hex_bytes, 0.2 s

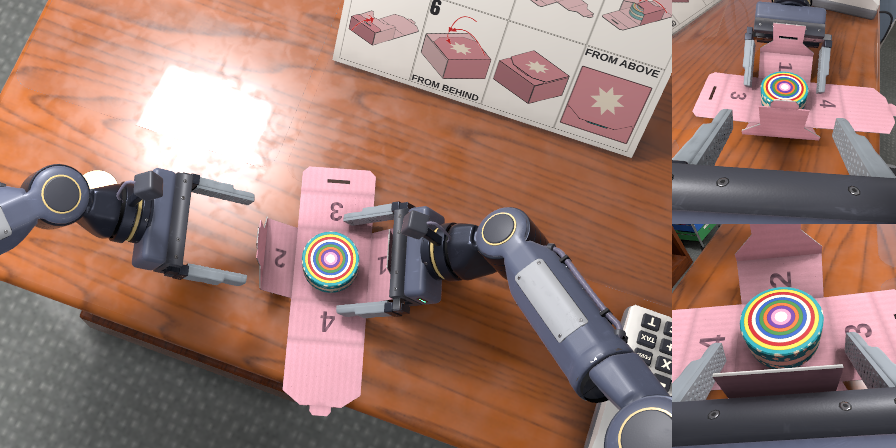R 19 1278 375, -82 57 6, 8 0 100, 110. L -117 1202 385, 88 48 -6, -7 0 -100, 91. Base. Camera 1294, 0 95 32, 100 0 0

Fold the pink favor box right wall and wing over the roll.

8058008058008008000097B680875E818859B7B292800800800
